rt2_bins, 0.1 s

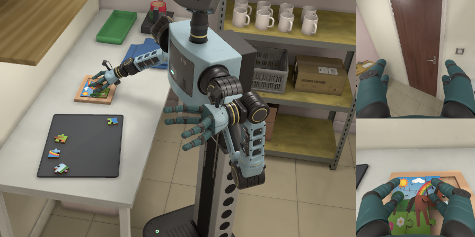R 257 -655 57, 75 -39 -53, -49 -87 -5, 59, tips 19 -38 131, 19 38 131, -19 38 131, -19 -38 131. L 360 470 628, 99 -8 -7, -9 -99 -12, 112, tips 19 66 131, 19 -66 131, -19 -66 131, -19 66 131. Base. Camera 802 1316 1381, -37 -71 -60, -90 43 4

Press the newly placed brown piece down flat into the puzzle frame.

0 128 129 125 128 128 128 119 128 128 128 128 128 128 128 128 128 128 128 128 128 129 128 128 128 128 0 128 128 128 128 128 128 128 128 128 128 128 128 128 128 128
